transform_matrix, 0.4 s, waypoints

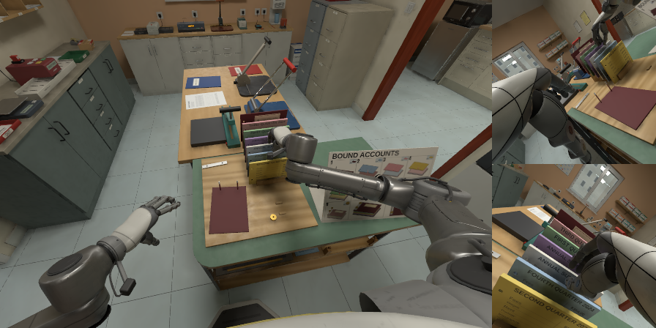R 666 -221 1079, 34 0 -94, 94 2 34, 18, tips 18 46 133, 25 80 135, 6 80 135, -11 79 131. L 415 181 1063, 39 -23 -89, -76 46 -45, 104, tips 9 10 133, 25 -112 135, 6 -113 135, -11 -113 131. Base. Head -10 48. Camera 132 -13 1604, 66 -12 -74, -17 -98 0
right matrix: -0.018 0.939 0.344 0.666 1.000 0.018 0.005 -0.221 -0.002 0.344 -0.939 1.079; gripper: 0.018; thumb: 0.018 0.046 0.133; index: 0.025 0.080 0.135; middle: 0.006 0.080 0.135; ring: -0.011 0.079 0.131
left matrix: -0.517 -0.763 0.388 0.415 -0.856 0.461 -0.233 0.181 -0.001 -0.452 -0.892 1.063; gripper: 0.104; thumb: 0.009 0.010 0.133; index: 0.025 -0.112 0.135; middle: 0.006 -0.113 0.135; ring: -0.011 -0.113 0.131
base: 0.000 0.000 0.000
head: -0.174 0.837

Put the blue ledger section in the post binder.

right matrix: -0.018 0.939 0.344 0.666 1.000 0.018 0.005 -0.221 -0.001 0.344 -0.939 1.066; thumb: 0.018 0.047 0.132
left matrix: -0.517 -0.763 0.388 0.415 -0.856 0.462 -0.232 0.181 -0.002 -0.452 -0.892 1.063
head: -0.176 0.837
